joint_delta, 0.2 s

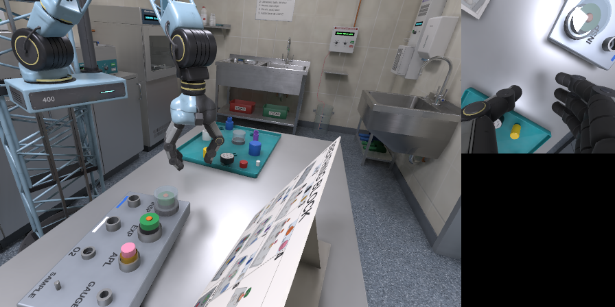R joints -26 38 -24 103 21 43 120, 719 92 117, 1 0 -100, -63 -78 0, 57, tips 0 -41 176, 30 38 178, 0 39 178, -30 39 178. Torso joints 552. Base. Camera 1181 -348 439, -55 72 -43, 77 63 6

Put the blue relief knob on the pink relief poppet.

R484491551500454497380499t500500500i500500500m500500500r500500500 B500500500
